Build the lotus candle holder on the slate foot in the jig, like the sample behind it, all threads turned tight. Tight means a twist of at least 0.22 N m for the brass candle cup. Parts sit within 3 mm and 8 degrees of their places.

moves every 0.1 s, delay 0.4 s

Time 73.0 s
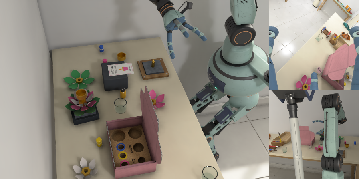C546 R554683489544534417413492451142t500418647i571541647m429541647e602619542

hold
R500498500
R500492500e500493501
R500485500e500485501
R500480500e500480501
R500476500e502479501
R500475500e502479501
R500477500e501480501
R499479500e500480501
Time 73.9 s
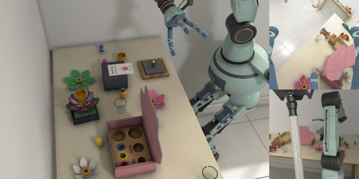C546 R555678489544534417413492451142t500418647i571541647m429541647e603616542

R499480500e500480500
R500480500e500480500
R500481500e499480500
R500480500e499479500
R499480500e499478500
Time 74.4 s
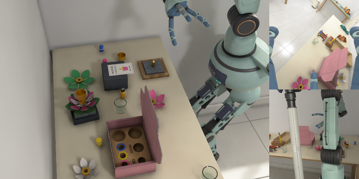C546 R554665489544534417413492451142t500418647i571541647m429541647e604605543

R500480500e499477500
R500483500e497477500
R500490500e495480500
hold
hold
